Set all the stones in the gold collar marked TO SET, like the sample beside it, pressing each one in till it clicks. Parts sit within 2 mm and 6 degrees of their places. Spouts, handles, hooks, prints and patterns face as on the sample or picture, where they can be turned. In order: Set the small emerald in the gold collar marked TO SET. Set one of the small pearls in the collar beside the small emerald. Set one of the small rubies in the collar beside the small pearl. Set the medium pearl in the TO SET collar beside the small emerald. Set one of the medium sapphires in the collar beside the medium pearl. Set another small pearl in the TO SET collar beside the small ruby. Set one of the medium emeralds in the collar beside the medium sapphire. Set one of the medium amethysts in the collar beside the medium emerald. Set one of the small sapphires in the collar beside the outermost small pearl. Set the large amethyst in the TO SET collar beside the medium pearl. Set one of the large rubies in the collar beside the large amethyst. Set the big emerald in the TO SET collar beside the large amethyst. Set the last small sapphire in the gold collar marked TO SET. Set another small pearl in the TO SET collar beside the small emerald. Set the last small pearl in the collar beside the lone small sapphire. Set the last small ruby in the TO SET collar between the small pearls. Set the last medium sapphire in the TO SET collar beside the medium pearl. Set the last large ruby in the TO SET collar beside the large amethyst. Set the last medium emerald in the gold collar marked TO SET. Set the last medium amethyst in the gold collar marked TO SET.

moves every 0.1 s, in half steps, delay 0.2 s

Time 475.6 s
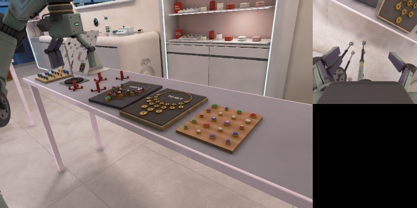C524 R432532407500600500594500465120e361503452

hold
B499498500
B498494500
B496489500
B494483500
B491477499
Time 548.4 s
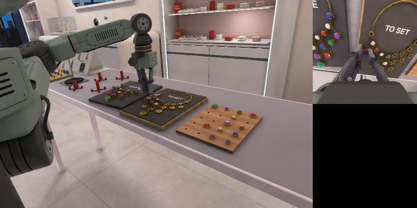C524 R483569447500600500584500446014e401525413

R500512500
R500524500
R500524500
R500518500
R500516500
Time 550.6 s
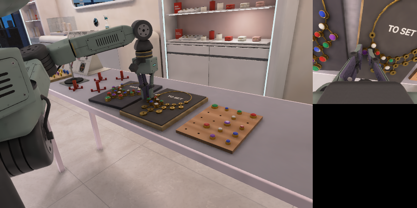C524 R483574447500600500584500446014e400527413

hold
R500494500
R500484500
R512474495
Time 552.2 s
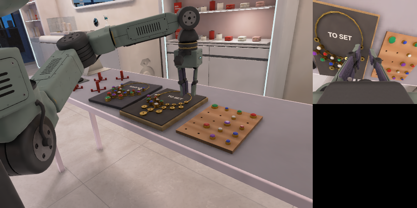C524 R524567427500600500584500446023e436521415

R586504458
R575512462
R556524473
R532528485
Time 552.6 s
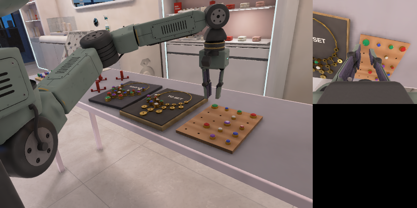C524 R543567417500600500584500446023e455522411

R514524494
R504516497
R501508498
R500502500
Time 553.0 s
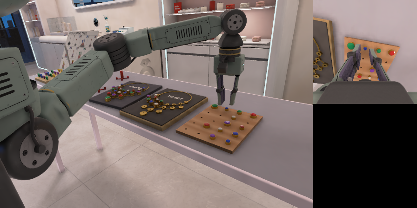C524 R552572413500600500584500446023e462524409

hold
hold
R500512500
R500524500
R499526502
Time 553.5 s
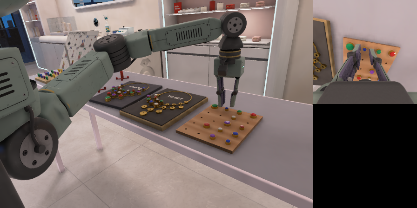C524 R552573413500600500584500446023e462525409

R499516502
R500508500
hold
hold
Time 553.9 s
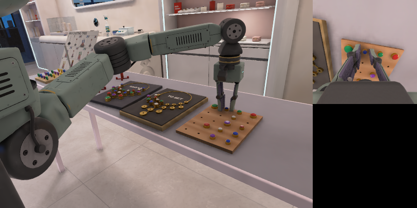C524 R552578413500600500584500446023e462527410

R500498500500500500477
hold
hold
hold
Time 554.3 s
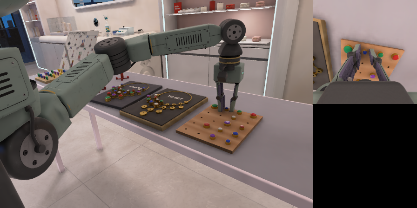C524 R552578413500600500584500446022e462527410

hold
hold
hold
hold
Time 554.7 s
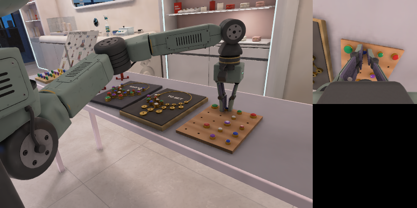C524 R552578413500600500584500446011e462527410

hold
R500492500
R498482499
R494466504
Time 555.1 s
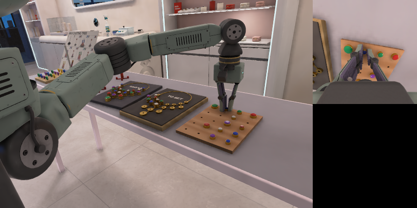C524 R552578413500600500584500446010e462527410

R486454511
R462452526
R441462542
R425476551
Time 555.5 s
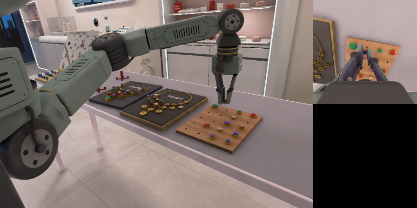C524 R548569415500600501584500446010e459523410

R418490555
R417498557499500502500
R417500557
R417500557
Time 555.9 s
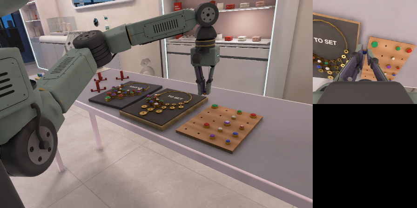C524 R533565426501600500584499446010e447521414

R417500557
R417500557e432496501
R417500557
R420500556
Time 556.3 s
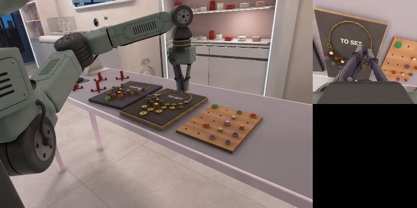C524 R515565438500600500584500446010e431522416

R424502553
R436506542
R450510533
R469514520
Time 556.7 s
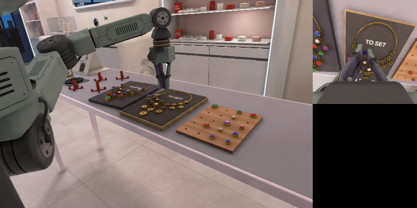C524 R499566450500600500584500446010e418522416

R488516510
R496510503
hold
hold
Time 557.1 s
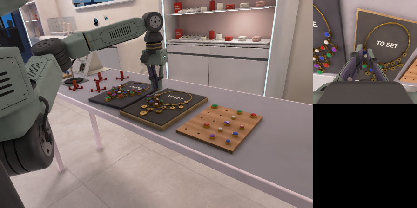C524 R493569453500600500584500446010e413524416

hold
R502512501
R502524501
R500526500
R500518500
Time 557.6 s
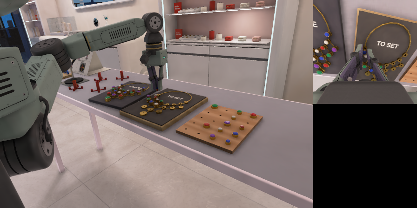C524 R493569454500600500584500446010e413525416

R500516500
R500518500
R500520500
R500526500
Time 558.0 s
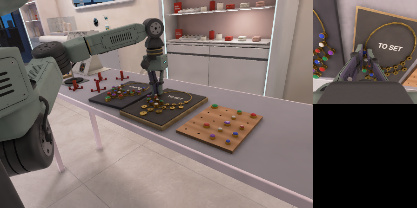C524 R493574453500600500584500446010e412527416

R500528500
R500526500
R500514500
R500504500
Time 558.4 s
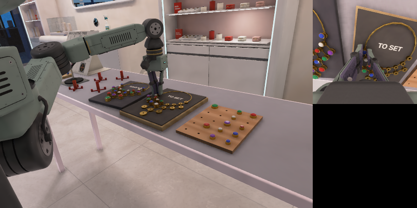C524 R493574453501600501584500446010e412527416

R500500500
R500498500
hold
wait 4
R500498500500500500510
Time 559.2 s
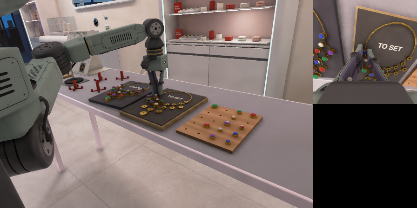C524 R493574453500600500584500446010e412527416

R500498500500500500506
hold
hold
R500494500
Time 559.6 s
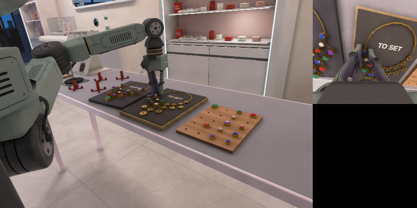C524 R493573454500600500584500446016e412527416

R501482498
R508474488
R524472470500498500500
R542478447500496500511
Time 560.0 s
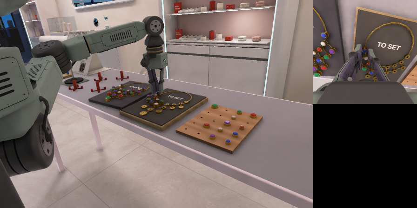C524 R494570453500600500584500446016e413525416

R558486431500494500500
R567494417500492500500
R568498414500492500500
R568500414500492500500
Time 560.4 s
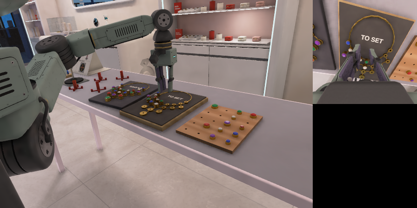C524 R503567441500600500586500449027e417523416

R569500416498492499500
R570500415498492499500
R570500415500492500500
R568500414500492500500
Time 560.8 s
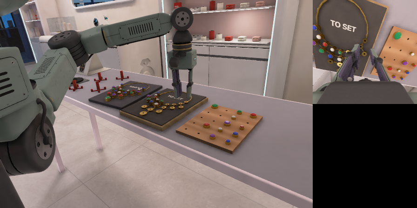C524 R518567422500600500589500454027e427520415

R568500415498492499500
R567502417498492499500
R567504417498492499500
R559510429500494500500
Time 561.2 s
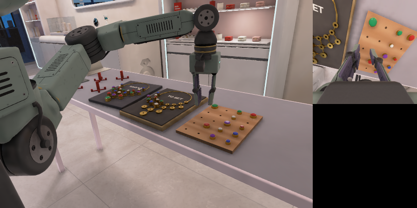C524 R533567404500600500592500460027e442518413

R542522447501494498500
R526528466
R512526486
R504518497
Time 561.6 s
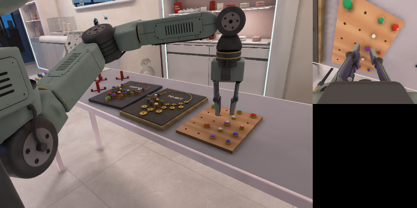C524 R544571389500600501593500464027e457518409

hold
R500502500
hold
hold
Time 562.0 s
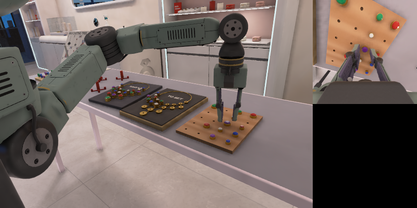C524 R545573389500600500593500464027e457519410

R500512500
R500524500
R500524500
R500516500
hold
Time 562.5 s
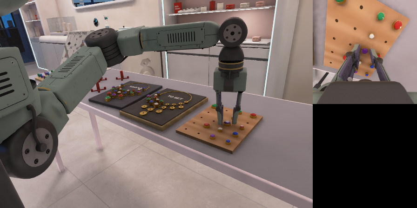C524 R545577389500600500593500464027e457520410

hold
R500500500500500500473
hold
hold
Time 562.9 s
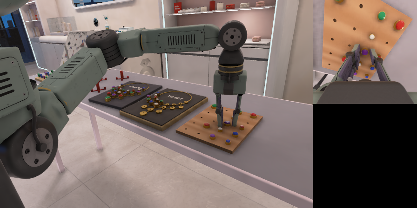C524 R545578389500600500593500464027e457521411

hold
hold
hold
hold
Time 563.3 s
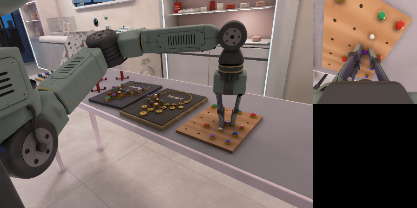C524 R545578389500600500593500464019e457521410

hold
hold
R500492500
R497480501
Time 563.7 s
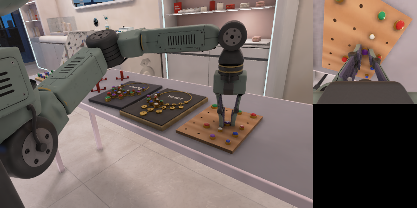C524 R545578389500600500593500464018e457521410

R491462504
R478452512e479472496
R454452524e453470503
R428464535
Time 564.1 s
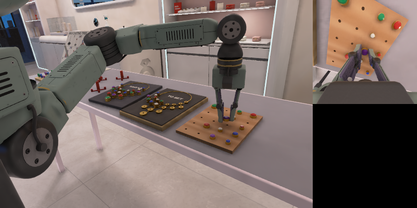C524 R543572389500600500593500464018e456520410

R412478545
R406492549
R403500550
R400500550
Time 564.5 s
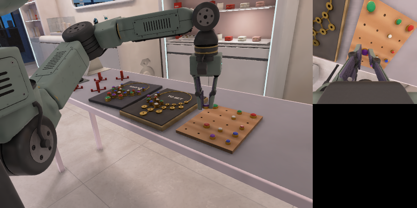C524 R528565398501600501593499464018e441515412

R403500550
R403500550
R406502549
R409502546
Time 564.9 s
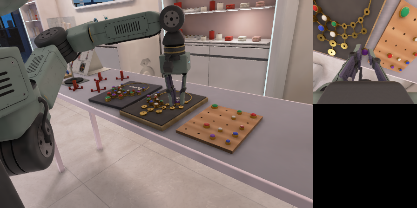C524 R507565408501600500593499464018e419517414

R425504538
R443508529
R466514519
R485516508
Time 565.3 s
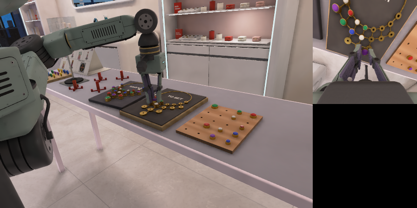C524 R489566418501600500593499464018e401521412

R496510503499500502500
R499504502
R500500500
hold
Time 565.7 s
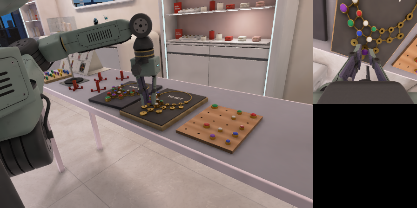C524 R485569419500600500593500464018e397523411

R500502500
R500514500
R502524501
R502522501
R500516500
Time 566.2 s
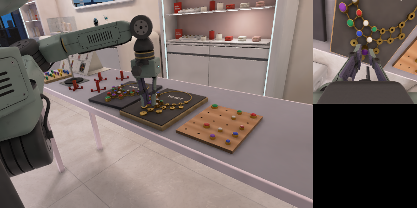C524 R485571419500600500593500464018e397523411

R498516499
R500518500
R500522500
R500526500
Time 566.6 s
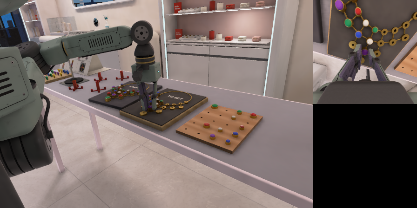C524 R485574419500600500593500464018e396525411

R500528500
R500526500
R500514500
R500504500
R500500500
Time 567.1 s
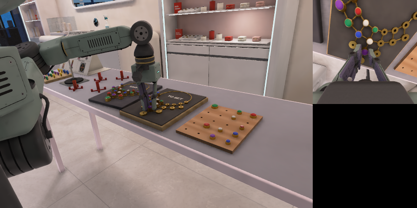C524 R485574419500600501593500464018e396525411

R500498500500500500500
hold
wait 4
R500498500500500500510
R500498500500500500506
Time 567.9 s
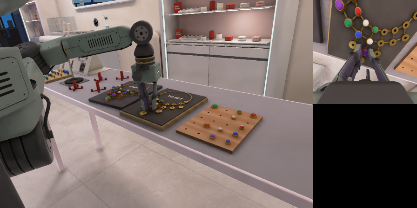C524 R485574419500600500593500464018e396525411

hold
hold
R500494500e502488496
R500484500
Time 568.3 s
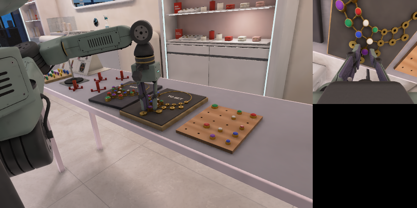C524 R485573419500600500593500464024e396525411

R511476492500498500500
R528472480500496500500
R548476466500494500504
R566484453500492500500
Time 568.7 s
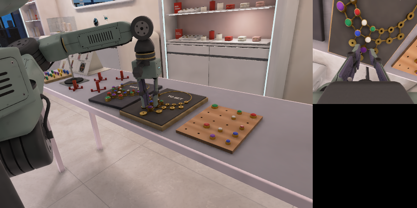C524 R487570418500600500594500465024e397522411

R580494444500490500500
R583498441500488500500
R583500441500488500500
R580500444500490500500
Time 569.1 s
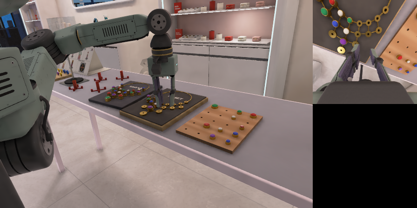C524 R502567408500600500596500472028e410518413

R579502441498490499500e586502503
R577504445499488497500e587520506
R566512453501490498500e573516501
R549524464501492498500e555512498
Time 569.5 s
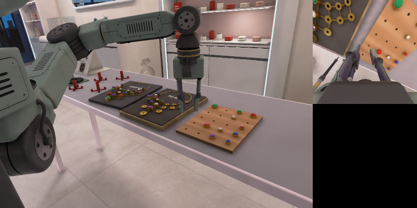C524 R519567395499600500598501480028e429515413

R531528478e531512500
R513526491e513510502
R504516497
hold
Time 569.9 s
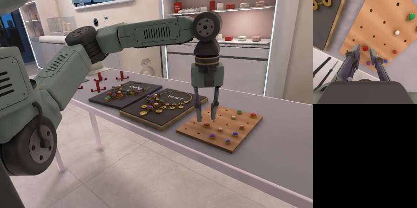C524 R529572388500600500599500485028e442518413

R499502502
hold
hold
hold
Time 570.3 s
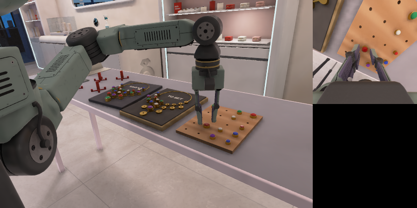C524 R529573388500600500599500484028e442519414

R500512500
R500524500
R500524500
R498516499
R498508499
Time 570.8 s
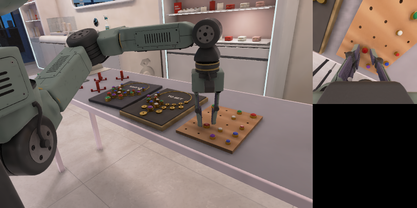C524 R529576388500600500599500485028e442521414

hold
hold
R500500500500500500472
hold
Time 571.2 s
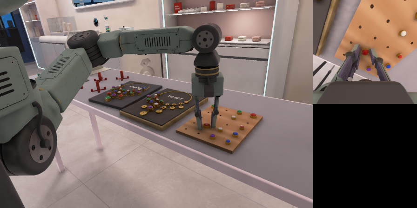C524 R529578388500600500599500484028e442521414

hold
hold
hold
hold
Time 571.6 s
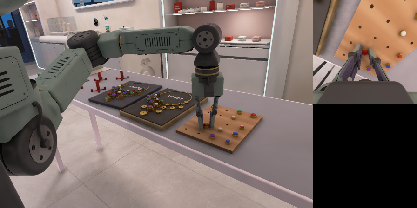C524 R529578388500600500599500484019e442521414

hold
hold
R500498500
R500490500
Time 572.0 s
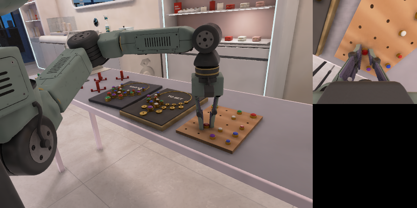C524 R529578388500600500599500484018e442521414

R499480502
R493466505
R485454512
R463454528
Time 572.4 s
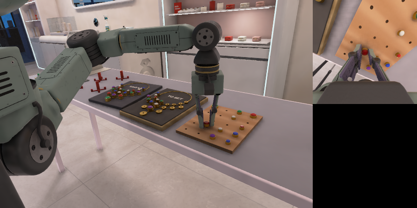C524 R529576388500600500599500484018e442520414

R442462544
R426478557
R420490560499500502500
R419498562
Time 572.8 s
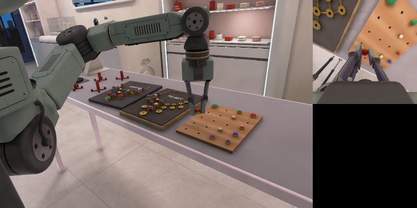C524 R521567394501600500599499484018e433517414

R418500564
R418500564
R419500562
R423500560
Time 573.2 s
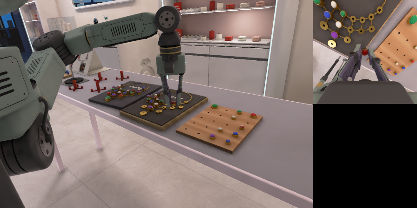C524 R504565408501600500599499484018e414520414

R426502557
R437506549
R450510537
R470514523
